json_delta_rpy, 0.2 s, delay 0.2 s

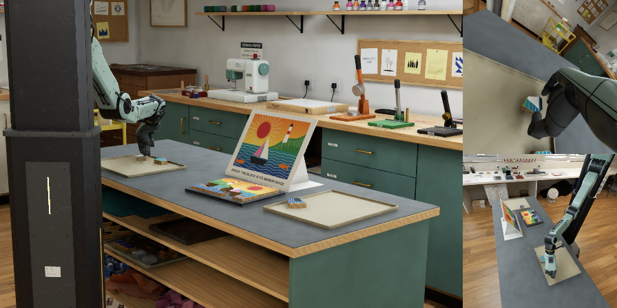R 787 -80 26, 0 0 -100, 91 41 0, 28, tips 22 24 129, 22 90 130, 8 52 89, -13 48 79. Base. Camera -2019 -658 599, 98 7 -20, 7 -100 0

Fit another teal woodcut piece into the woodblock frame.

{"arm": {"position": {"x": -0.1, "y": 0.0, "z": -1.6}}}
